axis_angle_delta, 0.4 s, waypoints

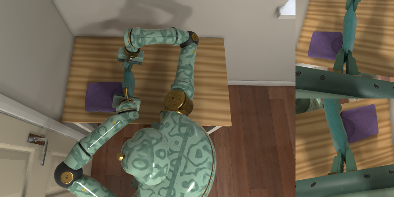R 372 -347 1084, 16 26 -95, 94 26 23, 7. L 328 -215 1089, 34 -51 -79, -94 -25 -24, 7. Base. Camera 101 42 2015, 13 -29 -95, -94 -34 -3

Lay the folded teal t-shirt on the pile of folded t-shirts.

right position: -0.1 0.1 0.0; rotation: -0.15 -0.26 -0.96 0.3; gripper: 0.6
left position: 0.0 0.0 0.0; rotation: -0.43 -0.35 0.83 0.1; gripper: 0.5
base: 0.6 -0.4 2.1
